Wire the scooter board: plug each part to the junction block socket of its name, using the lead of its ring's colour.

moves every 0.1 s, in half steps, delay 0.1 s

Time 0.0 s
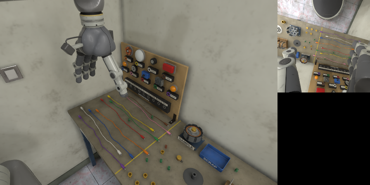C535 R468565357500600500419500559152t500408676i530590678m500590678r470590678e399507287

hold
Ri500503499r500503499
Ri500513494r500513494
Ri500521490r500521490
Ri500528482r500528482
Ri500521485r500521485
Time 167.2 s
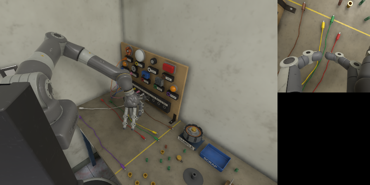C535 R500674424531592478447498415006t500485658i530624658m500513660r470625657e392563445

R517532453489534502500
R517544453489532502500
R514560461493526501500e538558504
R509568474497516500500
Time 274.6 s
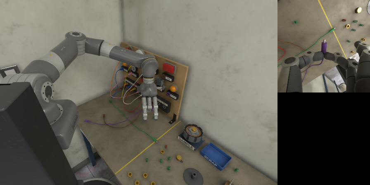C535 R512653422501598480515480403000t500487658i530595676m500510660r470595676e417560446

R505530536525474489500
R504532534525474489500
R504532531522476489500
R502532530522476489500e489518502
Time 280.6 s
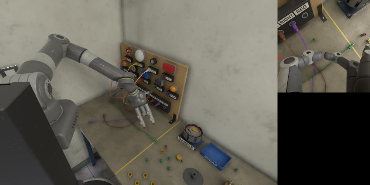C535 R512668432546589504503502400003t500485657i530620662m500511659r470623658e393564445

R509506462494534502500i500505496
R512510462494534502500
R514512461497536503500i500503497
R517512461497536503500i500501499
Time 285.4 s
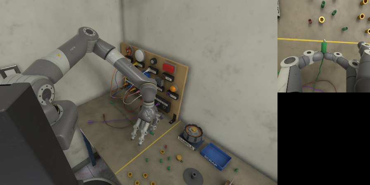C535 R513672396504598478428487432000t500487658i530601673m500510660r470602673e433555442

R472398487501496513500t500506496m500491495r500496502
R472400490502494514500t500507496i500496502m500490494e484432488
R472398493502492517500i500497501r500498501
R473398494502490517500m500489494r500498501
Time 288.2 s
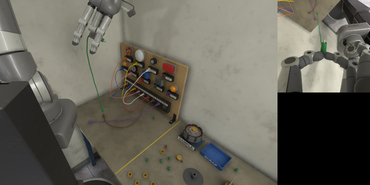C535 R457538398455589509487503401000t500487658i530594676m500510660r470596676e391479381

Rt500505497i500499500m500495498
Rt500504497i500501500m500496498
Ri500502499r500501499
Ri500503499r500502499
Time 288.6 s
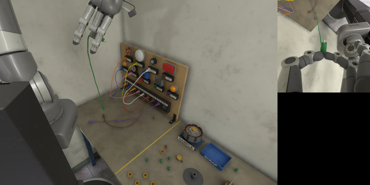C535 R457538398454588509487503401000t500487658i530595676m500510661r470595676e391479381

R497514508503498500500
R483548526509494498500
R479580540513490494500
R489594542512490489500m500495498
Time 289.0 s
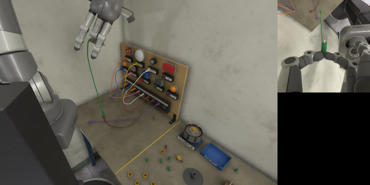C535 R455545401454588511490507401000t500487658i530597675m500510660r470597675e389481384

R505596536513490488500t500505496i500499500m500494497r500499500
R517596528514488485500t500506496m500492497
R523598525514488482500i500498501m500491496
R525598526513488481500t500507495m500490495r500499501
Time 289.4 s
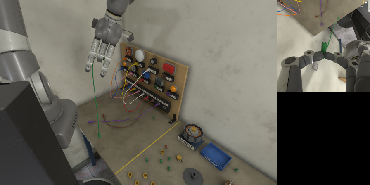C535 R457567409460590517500518402000t500487658i530596675m500510661r470596676e386489399

R530596524514488480500t500508495e503546564
R535594522513488478500e504552565
R537592521511488477500e508552560
R538592519512486474500e509552556
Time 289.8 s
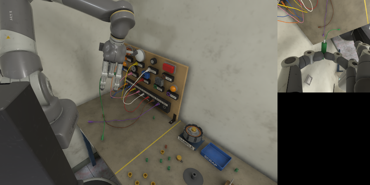C535 R464589415471593522513527405000t500487658i530595676m500510661r470595676e389498413

R543592518512486474500e514552555
R546590516510486472500e520554549
R549590516509484474500e521556548
R549588516509484474500e525560547
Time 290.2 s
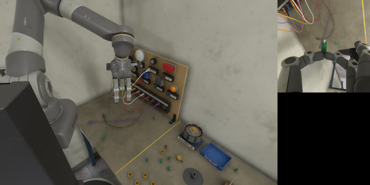C535 R473610418486595528529531410000t500487658i530595676m500510661r470595676e393509424

R550588517509484474500e527560546
R553586517509484474500e531564544
R554586519507486472500
R557584519506486473500
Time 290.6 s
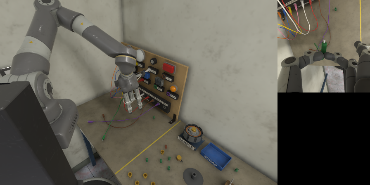C535 R487632423501594533548528417000t500487658i530595676m500510661r470595676e403527437

R557582519504486478500
R560582522503488479500
R562582525503490479500e529584527
R564578527503492479500
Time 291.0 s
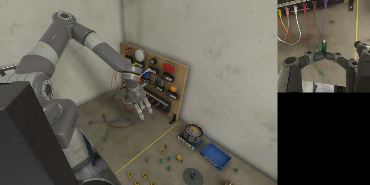C535 R500651427512593535560521423000t500487658i530595676m500510661r470595676e412543443

R565576528501494480500
R568574531501496483500
R571572536501496486500
R573568540501498489500
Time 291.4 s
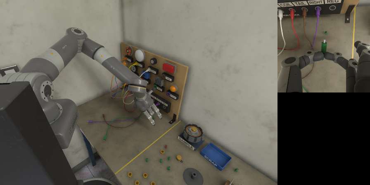C535 R515668433522591536566514426000t500487658i530595676m500510661r470595676e420560446

R572560543501500492500
R569548545501500492500
R562536546
R549522540
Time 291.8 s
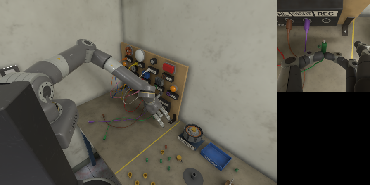C535 R530679442525590536566511426000t500487658i530595676m500510661r470595676e429572445

R532510530
R515502516
Rt500506495i500499500m500493497r500499500
Rt500504497m500496498
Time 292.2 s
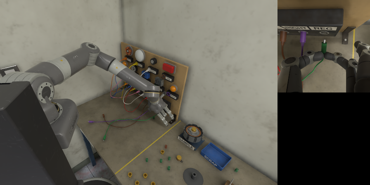C535 R534681445526590536566511426000t500487658i530595676m500510661r470595676e431574444

R500498503i500501500r500501499
Ri500503499r500503499
hold
R500498503
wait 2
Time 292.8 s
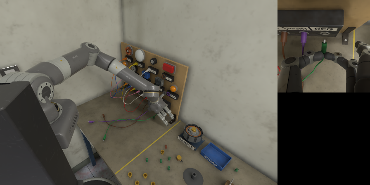C535 R534681446526589536566511426000t500487658i530596676m500510661r470597676e431574444

hold
R507500505
R511500509501502499500
R511500509
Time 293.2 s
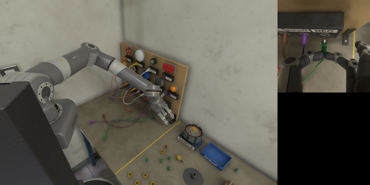C535 R535680447526589536566511426000t500487658i530596676m500510661r470597676e431574444

R508500506
R507500505
R505500506
R504498504
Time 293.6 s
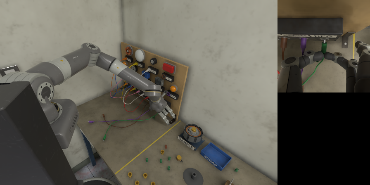C535 R537681448527589537566511425000t500487658i530596676m500510661r470597676e432575444

Rt500503498i500501499m500494496r500501499
R503494500500500497500m500493496r500500499
R503492500502500496500t500504498i500499500m500492496r500499500
R500488500504500496500t500505497m500491495
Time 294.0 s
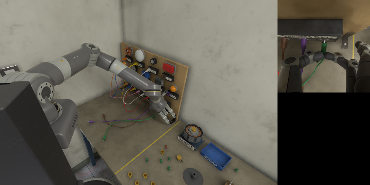C535 R537680448528589536566510426000t500487658i530597675m500510661r470597675e432575444

R500486500506502495500t500506497m500490494r500499501
R503486500505502493500t500507496i500499501m500489493r500499501
R504486502505500493500i500499501m500487493
R504484502506500495500r500499501
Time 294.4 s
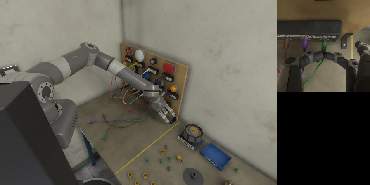C535 R537678448531586539566510426000t500487658i530596676m500510661r470596676e430574444

R505486503506502495500m500487492
R508490506504502496500t500508496i500499500r500499500
R508494509
R512498511
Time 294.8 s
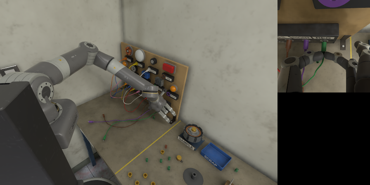C535 R538676448534585541566510425000t500487658i530595676m500510661r470595677e430573444

R513498512
R512498513
R513498515
R517498517
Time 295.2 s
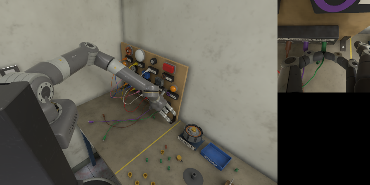C535 R538676449534585541566510425000t500487658i530594676m500511661r470595676e430574444

R519496518
R520496520
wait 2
R512496513t500506497i500503499m500488493r500503499
R502494506t500502499i500513493m500494496r500514493
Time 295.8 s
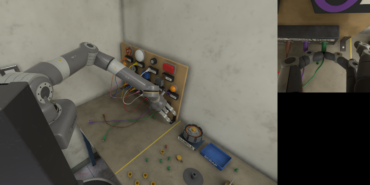C535 R538676449533585541566510426001t500487657i530594676m500511661r470595676e431574444

R488488492t500497500i500525485m500502499r500522488
R467482478t500495500m500505499r500521487
R441478464498498504500t500494500i500516489r500515489
R428474457494498508500t500496500i500510492
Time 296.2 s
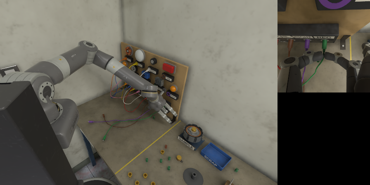C535 R534674445534584542566510425005t500485657i530617663m500513660r470616664e426570445

R417476461489500515500r500505496
R411480469483504520500t500501500r500507493
R411484478479506524500t500503500i500500501m500497499r500506495
R415488485477508526500i500501499m500498500r500505495e449468500
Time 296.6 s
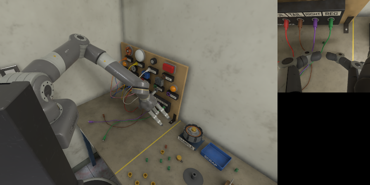C535 R518669438526590535564511424011t500482657i530624657m500516660r470620662e417563446

R417494493476508527500t500502499i500498501m500496498r500503497e451474498
R416498499474508528500t500499500i500500499m500500501r500503497e458478497
R415498503476510527500t500502499i500501499m500496498r500503498
R413502507476512527500t500504498i500499500m500493497r500499500
